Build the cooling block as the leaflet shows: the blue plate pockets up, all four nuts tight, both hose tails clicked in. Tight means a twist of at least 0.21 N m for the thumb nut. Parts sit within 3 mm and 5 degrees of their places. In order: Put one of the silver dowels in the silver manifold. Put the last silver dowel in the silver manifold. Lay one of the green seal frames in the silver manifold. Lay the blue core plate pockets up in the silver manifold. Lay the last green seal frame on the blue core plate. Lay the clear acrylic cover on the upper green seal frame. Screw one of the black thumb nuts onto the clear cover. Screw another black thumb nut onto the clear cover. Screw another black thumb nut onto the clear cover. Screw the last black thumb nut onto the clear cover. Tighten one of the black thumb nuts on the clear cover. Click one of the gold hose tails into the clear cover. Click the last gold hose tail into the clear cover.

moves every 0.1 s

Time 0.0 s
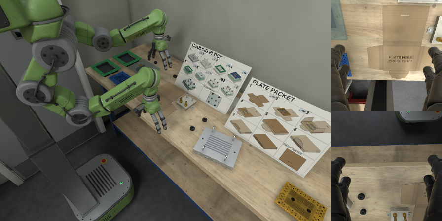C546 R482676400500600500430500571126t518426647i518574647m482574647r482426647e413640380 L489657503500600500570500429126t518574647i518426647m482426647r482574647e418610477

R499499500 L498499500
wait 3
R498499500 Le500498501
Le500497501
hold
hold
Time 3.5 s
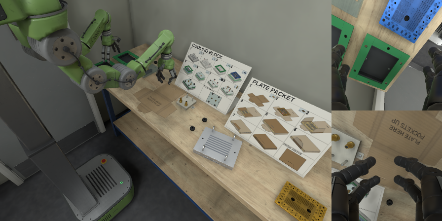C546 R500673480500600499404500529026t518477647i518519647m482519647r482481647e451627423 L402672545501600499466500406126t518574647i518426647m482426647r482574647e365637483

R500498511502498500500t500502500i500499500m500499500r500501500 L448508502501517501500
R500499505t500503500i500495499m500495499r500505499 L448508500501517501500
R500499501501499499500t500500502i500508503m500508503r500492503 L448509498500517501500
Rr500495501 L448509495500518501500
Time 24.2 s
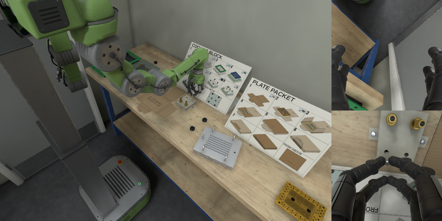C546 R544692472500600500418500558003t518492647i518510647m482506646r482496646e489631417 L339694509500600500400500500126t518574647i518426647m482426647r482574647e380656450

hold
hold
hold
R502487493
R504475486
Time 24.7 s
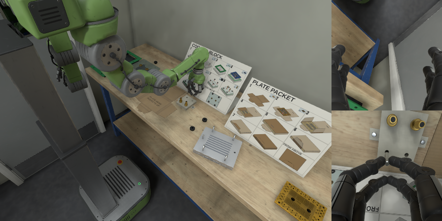C546 R544690471500600500418500558003t518492647i518510647m482506646r482496646e489631417 L339694510500600500400500500126t518574647i518426647m482426647r482574647e380656450

R508473474
R513476463
R516479456
R518482454
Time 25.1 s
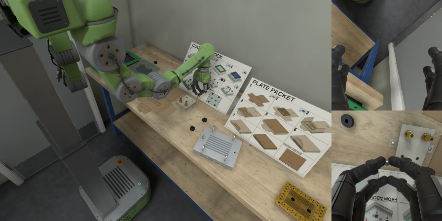C546 R549679457500600501418500558003t518492647i518510647m482506646r482496646e490631409 L339694509500600500400500500126t518574647i518426647m482426647r482574647e380656450

R519485453
R519487453
R518488453
R519489453
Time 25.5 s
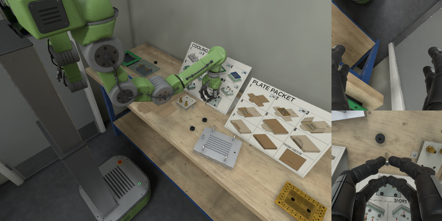C546 R558673437500600501418500558002t518492647i518510647m482506646r482496646e492630401 L339694509500600500400500500126t518574647i518426647m482426647r482574647e380656450

R520492452
R520494453e509491483 Le500501500
R520496453499501500500
R521498453
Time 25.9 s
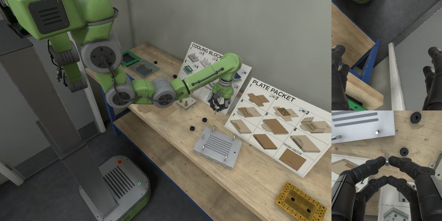C546 R567671417500600501419499558002t518492647i518510647m482506646r482496646e496627393 L339694509500600500400500500126t518574647i518426647m482426647r482574647e380656450

R522500453
R521502454
R521505454
R521506454
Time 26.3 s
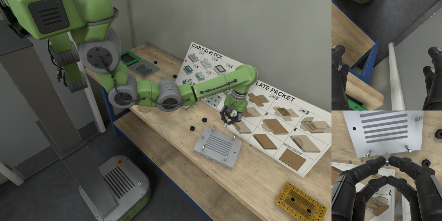C546 R577672396499600500419499558002t518492647i518510647m482506646r482496646e502624386 L339694509500600500400500500126t518574647i518426647m482426647r482574647e380656450

R521510457
R519514460
R514520470
R509526481
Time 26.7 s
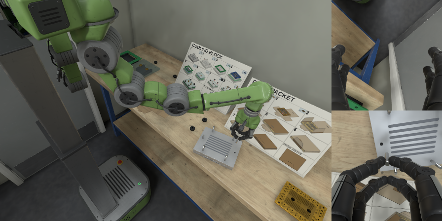C546 R585679379499600500419499559002t518492647i518510647m482506646r482496646e509623379 L339694509500600500400500500126t518574647i518426647m482426647r482574647e380656450

R504525490
R500520497
R499514500500500499500
R499509501
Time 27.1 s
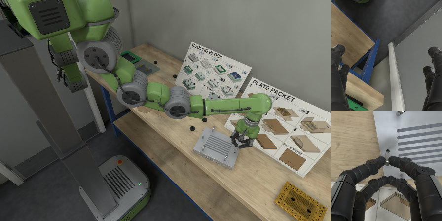C546 R587688377499600500419499558002t518492647i518510647m482506646r482496646e510625378 L339694509500600500400500500126t518574647i518426647m482426647r482574647e380656450

R499504500
hold
R498499500
hold
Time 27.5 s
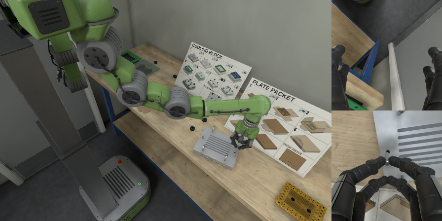C546 R587690377500600500419500559002t518492647i518510647m482506646r482496646e510626378 L339694509500600500400500500126t518574647i518426647m482426647r482574647e380656450

hold
R498501501
R498504501
R498504501500499500500
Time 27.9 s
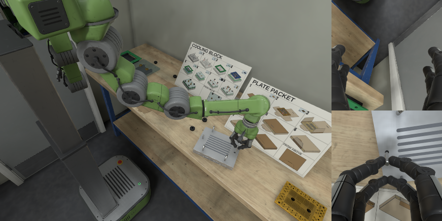C546 R586691377500600500419500558002t518492647i518510647m482506646r482496646e509626378 L339694509500600500400500500126t518574647i518426647m482426647r482574647e380656450

R498502500
hold
R499500500
hold
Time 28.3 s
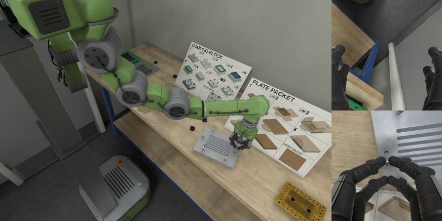C546 R586691377500600500418500558002t518492647i518510647m482506646r482496646e509626378 L339694509500600500400500500126t518574647i518426647m482426647r482574647e380656450

hold
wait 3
R498498500
hold
R499499500
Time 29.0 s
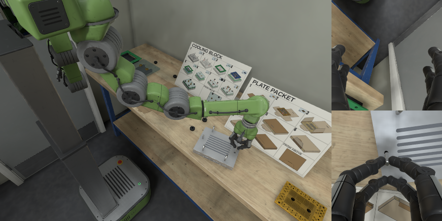C546 R586691377500600500418500558002t518492647i518510647m482506646r482496646e509627378 L339694509500600500400500500126t518574647i518426647m482426647r482574647e380656450

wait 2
R499500500
R499501499
R500502499
R500503499
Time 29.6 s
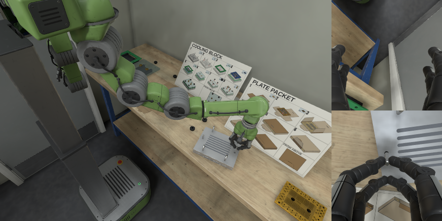C546 R586692377500600500418500558002t518492647i518510647m482506646r482496646e510627378 L339694509500600500400500500126t518574647i518426647m482426647r482574647e380656450

R499503499
R499503499
R499503500
R499503500
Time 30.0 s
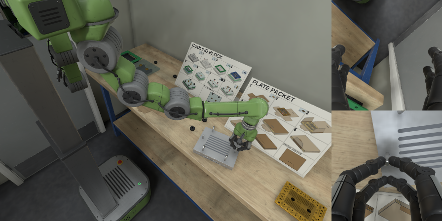C546 R587694377500600500418500558002t518492647i518510647m482506646r482496646e510627378 L339694509500600500400500500126t518574647i518426647m482426647r482574647e380656450

R498503500
R499503500
R499503500
R499503500
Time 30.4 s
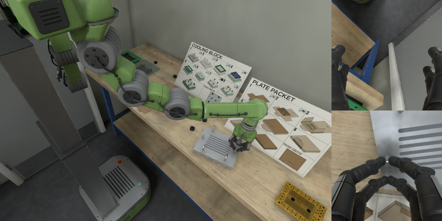C546 R587696377500600500418500558002t518492647i518510647m482506646r482496646e510627378 L339694509500600500400500500126t518574647i518426647m482426647r482574647e380656450

hold
hold
R499499499
hold
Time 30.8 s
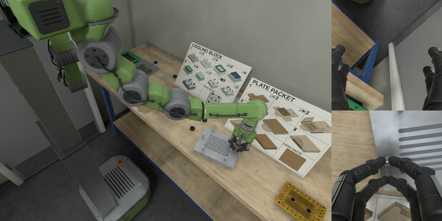C546 R587696377500600500418500558002t518492647i518510647m482506646r482496646e510627378 L339694509500600500400500500126t518574647i518426647m482426647r482574647e380656450

hold
Rt500506498i500490497m500492497r500508497
R499498500t501500500i500499500m500499500r500501500
Rt500499500i500501500m500501500r500499500
R499496500t500499499i500502499m500502499r500499499
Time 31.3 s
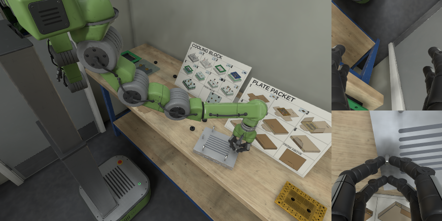C546 R587696377500600500418500558005t519490647i518511647m482508646r482494647e510627378 L339694509500600500400500500126t518574647i518426647m482426647r482574647e380656450

R498488500t500498499i500502499m500502499r500498499
R498479501t500498500i500503500m500503500r500497500
R496469505t500492500i500508500m500508501r500489501
R491464511t500487500i500512500m500514501r500484501
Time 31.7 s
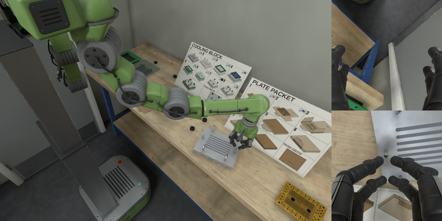C546 R586688378500600500418500558012t519487647i518515647m482511646r482491646e509626378 L339694509500600500400500500126t518574647i518426647m482426647r482574647e380656450

R482469523500498500500t500483500i500516500m500518501r500480501
R475477534500496500500t500482500i500518500m500520500r500480500
R471486540500495501500t500482500i500519500m500520500r500480500
R470493542500494501500t500482500i500519500m500520500r500480500
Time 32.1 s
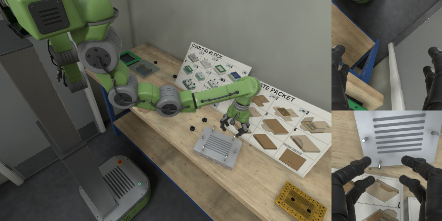C546 R576677391501600500416501554052t519466647i518534647m482532647r482468647e500628384 L339694509500600500400500500126t518574647i518426647m482426647r482574647e380656450

R469497543500493501500t500482500i500519500m500520500r500480500
R469497543500493501500t500482500i500519500m500519500r500480500
R468497542500494501500t500482500i500519500m500519500r500481500
R468497542501494501500t500482499i500519499m500519499r500481499
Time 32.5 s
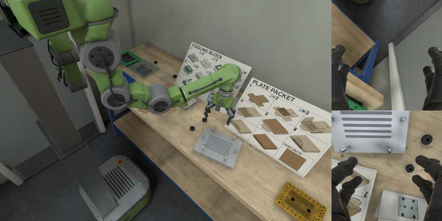C546 R563676410501600499411501545098t519443647i518557647m482556647r482444647e490631390 L339694509500600500400500500126t518574647i518426647m482426647r482574647e380656450

R468497542501493501500t500484500i500517499m500518499r500482499
R469497541500493501500t500490500
R469497541500494501500t500493500m500507500
R469496542501494501500
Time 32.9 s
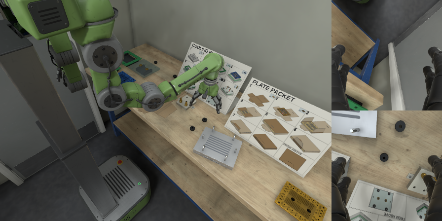C546 R549675428501600499407501536126t519427647i518574646m482574646r482426646e483633395 L339694509500600500400500500126t518574647i518426647m482426647r482574647e380656450

R470496541501493501500t500499499
R470496541501493501500t500501500
R470496542501494500500
R471496542501494500500e493496515
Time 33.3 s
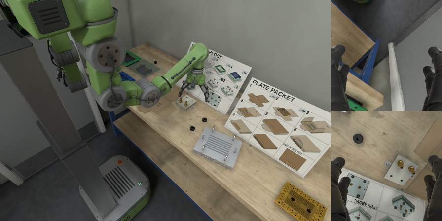C546 R536673447501600500404501527126t519426646i518574646m482574647r482426646e478633401 L339694509500600500400500500126t518574647i518426647m482426647r482574647e380656450

R471496542500494501500e495494517
R471496542500493501500e496496519
R471497542501493500500e496497520
R472496542501494500500
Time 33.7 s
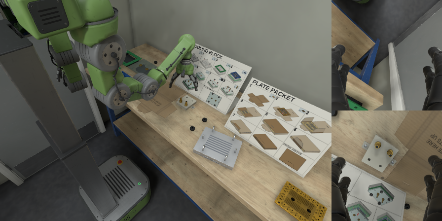C546 R523672466501600499401501517126t519426647i518574646m482574647r482426646e476630409 L339694510500600500400500500126t518574647i518426647m482426647r482574647e380656450

R472496542501494500500
R472496542501494500500
R472496540501494501500
R474496538501494501500
